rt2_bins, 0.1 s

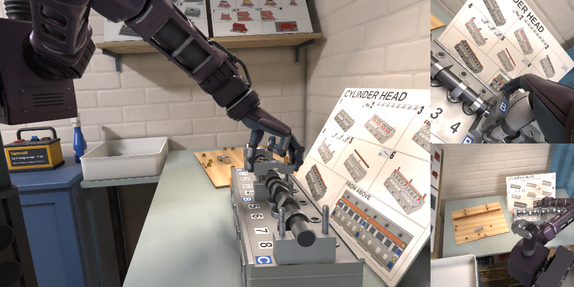R 256 -553 136, -2 -2 -100, 65 -76 0, 70, tips 13 -2 105, 20 81 106, 5 81 106, -8 36 47, -18 35 42. Base. Camera -203 -811 294, 74 64 -21, 65 -76 -5

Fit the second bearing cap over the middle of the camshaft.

0 128 128 126 128 128 128 80 128 128 128 128 128 128 128 128 128 128 128 128 128 128 128 128 128 128
